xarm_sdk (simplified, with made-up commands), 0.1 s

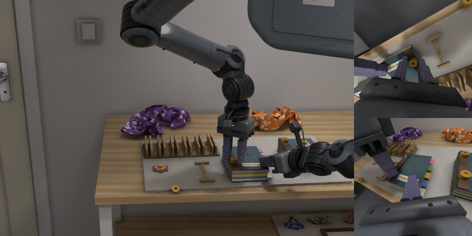R 359 244 68, 40 82 -41, 90 -44 0, 0. L 328 325 76, 0 0 -100, 8 100 0, 31. Base. Camera -919 -149 731, 82 43 -38, 47 -88 1
right.set_servo_cartesian([359.2, 244.0, 67.9, -179.8, -66.0, 63.8])
right.set_gripper_position(0)
left.set_servo_cartesian([328.0, 324.6, 75.5, -179.8, -0.1, 175.5])
left.set_gripper_position(281)
base.move(0.0, 0.0, 0.0)

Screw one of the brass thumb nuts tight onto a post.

right.set_servo_cartesian([358.2, 241.6, 62.2, -180.0, -65.1, 64.0])
left.set_servo_cartesian([327.3, 324.1, 75.5, -179.8, -0.1, 204.5])
base.move(0.0, 0.2, 0.0)
